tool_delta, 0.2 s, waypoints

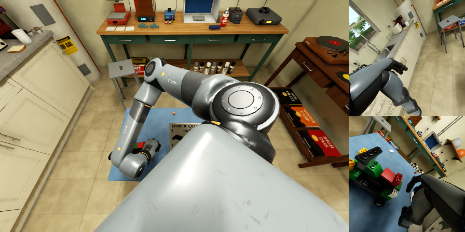R -110 647 181, 19 98 2, 18 -6 98, 25, tips 17 18 107, 26 74 109, 6 44 75, -13 40 66. L -602 305 -146, -1 100 1, 72 1 -69, 96, tips 17 13 122, 29 -106 123, 6 -107 125, -18 -107 121. Base. Head -46 58. Camera 719, 0 85 53, 100 0 0

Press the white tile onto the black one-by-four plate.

R500500498500500500501t500500500i500501500m500501500r500501499 L500500500499500500500 B500500500 E501500
